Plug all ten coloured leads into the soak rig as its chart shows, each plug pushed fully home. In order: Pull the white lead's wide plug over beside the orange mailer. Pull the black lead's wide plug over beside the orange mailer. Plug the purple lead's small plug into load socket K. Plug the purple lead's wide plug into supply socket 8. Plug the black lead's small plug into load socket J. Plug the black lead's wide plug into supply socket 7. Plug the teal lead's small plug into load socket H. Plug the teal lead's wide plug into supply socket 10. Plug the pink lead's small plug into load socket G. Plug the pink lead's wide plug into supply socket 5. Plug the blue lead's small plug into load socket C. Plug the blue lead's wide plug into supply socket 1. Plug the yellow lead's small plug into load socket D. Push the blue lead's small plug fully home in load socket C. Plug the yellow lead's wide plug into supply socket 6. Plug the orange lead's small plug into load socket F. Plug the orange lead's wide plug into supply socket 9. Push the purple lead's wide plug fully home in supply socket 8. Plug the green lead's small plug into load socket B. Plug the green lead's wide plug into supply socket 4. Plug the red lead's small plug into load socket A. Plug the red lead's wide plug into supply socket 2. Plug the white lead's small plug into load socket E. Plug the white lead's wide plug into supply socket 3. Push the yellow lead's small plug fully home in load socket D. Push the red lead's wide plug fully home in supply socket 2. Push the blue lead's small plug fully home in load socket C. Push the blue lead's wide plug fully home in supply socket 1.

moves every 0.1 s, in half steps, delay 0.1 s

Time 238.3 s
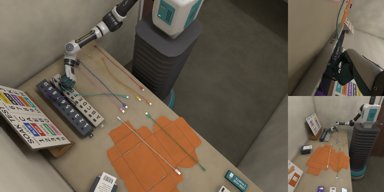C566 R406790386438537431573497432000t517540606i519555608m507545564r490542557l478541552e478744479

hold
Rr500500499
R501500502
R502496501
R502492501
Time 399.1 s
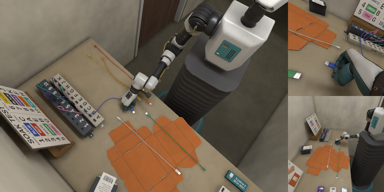C566 R510808362514597480419499441000t518537605i519553607m506543574r490540566l478539560e575754447

R502500501m500500497l501500497
R502494501t500503499m500500497r500500497
R502486501t500504498i501496498m500500497r500500497l500500497
R503478499t500505498i501495498m500500497
R501470498t500503499i500497499m500500497r500500497l500500498
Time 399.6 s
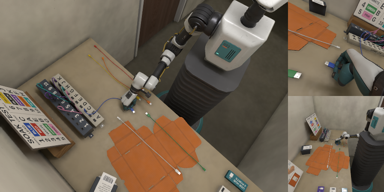C566 R510807363514597481419500441000t518538606i519552607m507543569r490540561l479539555e575754448

R501462498t500502499r500501498l500501498
R501452498t500503499m500501498l500501499
R503444499r499502499
R501446498r499501500
R501456498
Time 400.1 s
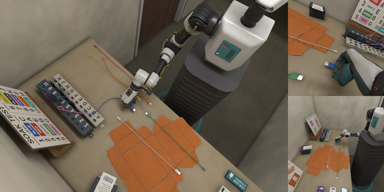C566 R510797363514597480419500441000t518537606i519552608m507544566r490541559l479540554e574753450

R502472496
hold
hold
hold
R498478475501492507500i501496498m500500501
R495460450503482514500t501504498l500501500
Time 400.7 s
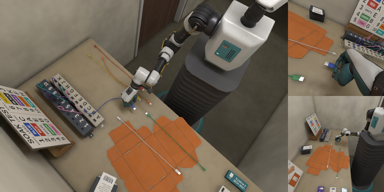C566 R511792363514597481419500441000t518537606i519552608m507544566r490542559l478540554e572752450

R493440425504474521500m500500499r500501499l500501499
R491438418505470524500
R491444420507468525500
R488458427508466523500
R485472437508466523500
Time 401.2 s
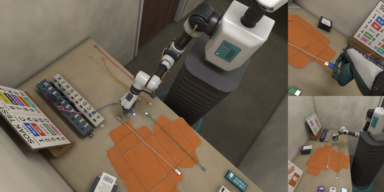C566 R508781348502599485433491427000t518537606i519551608m507544565r490542558l478541553e572755433

R485480444506464522500
R484488445506464522500t500505498r500500499
R483492447506464522500
R483494449506464522500
R482496451505464524500m500500501r500500501
